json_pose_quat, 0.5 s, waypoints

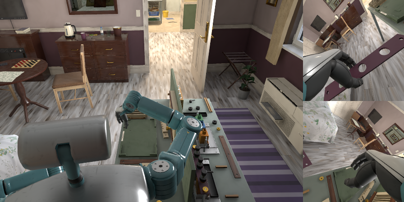R 523 -179 355, 0 -1 -100, 93 36 0, 42, tips 15 18 125, 21 75 125, 4 75 125. L 464 160 98, 0 0 -100, -99 -13 0, 44, tips 15 -16 124, 21 -74 126, 4 -75 125. Base. Camera -361 -108 1050, 82 -21 -54, -26 -96 -2
{"right": {"position": [0.523, -0.179, 0.355], "rotation": [0.004, 0.565, 0.825, -0.004], "gripper": 0.042, "thumb": [0.015, 0.018, 0.125], "index": [0.021, 0.075, 0.125], "middle": [0.004, 0.075, 0.125]}, "left": {"position": [0.464, 0.160, 0.098], "rotation": [0.001, 0.751, -0.660, 0.000], "gripper": 0.044, "thumb": [0.015, -0.016, 0.124], "index": [0.021, -0.074, 0.126], "middle": [0.004, -0.075, 0.125]}, "base": [0.000, 0.000, 0.000]}

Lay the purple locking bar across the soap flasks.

{"right": {"position": [0.534, -0.139, 0.159], "rotation": [0.003, 0.518, 0.855, -0.001], "middle": [0.004, 0.075, 0.126]}, "left": {"position": [0.464, 0.160, 0.099], "gripper": 0.029, "thumb": [0.016, -0.026, 0.123], "index": [0.021, -0.067, 0.124], "middle": [0.004, -0.072, 0.124]}}
